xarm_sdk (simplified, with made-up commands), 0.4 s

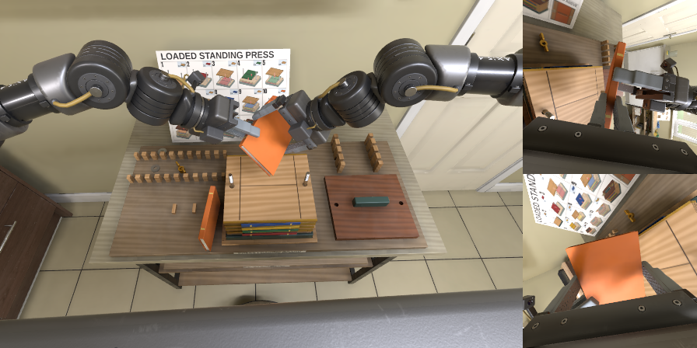R 527 -56 273, 32 63 -71, -32 -63 -71, 105. L 504 -2 300, 14 -76 -63, -32 -64 70, 14. Base. Camera 121 -4 722, 55 -3 -84, -6 -100 0
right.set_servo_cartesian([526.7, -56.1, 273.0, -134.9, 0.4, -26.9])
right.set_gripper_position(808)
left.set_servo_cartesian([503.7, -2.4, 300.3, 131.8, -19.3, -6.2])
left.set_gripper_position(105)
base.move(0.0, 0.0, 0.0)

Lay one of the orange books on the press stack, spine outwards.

right.set_servo_cartesian([526.6, -56.0, 273.4, -134.8, 0.4, -27.0])
right.set_gripper_position(724)
left.set_servo_cartesian([502.7, -1.5, 301.4, 131.7, -19.3, -6.1])
left.set_gripper_position(259)
